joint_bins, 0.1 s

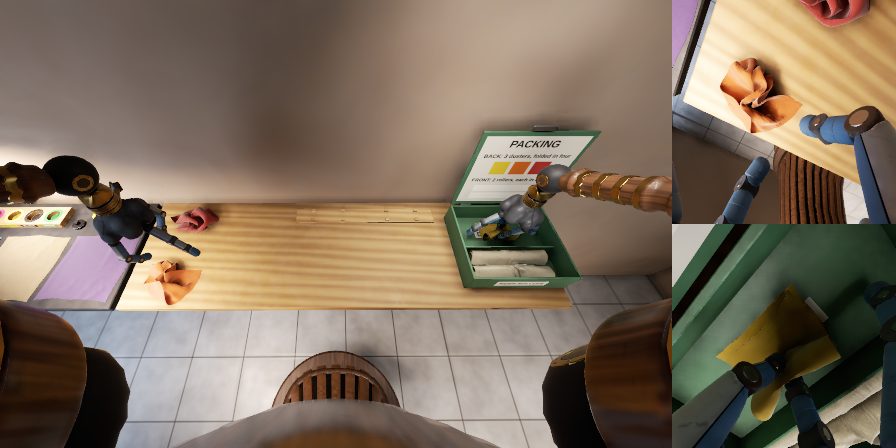R joints 67 89 -128 80 -84 52 11, 620 -619 53, 0 0 -100, -100 0 0, 0, tips 0 -10 183, 115 0 177, 0 9 183, -115 0 177. L joints 86 104 -118 119 -91 59 15, 481 533 207, 0 -1 -100, 97 -26 1, 54, tips 0 36 179, 146 0 157, 0 -37 178, -146 0 158. Torso joints 459. Base. Head 0 56. Camera 107 0 871, 56 0 -83, 0 -100 0

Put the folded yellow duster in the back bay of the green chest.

125 127 128 124 132 134 125 0 128 128 128 128 128 128 128 128 128 128 128 128 128 128 128 128 128 128 128 70 128 128 128 128 128 128 128 128 128 128 128 128 128 128 128 128 128 128
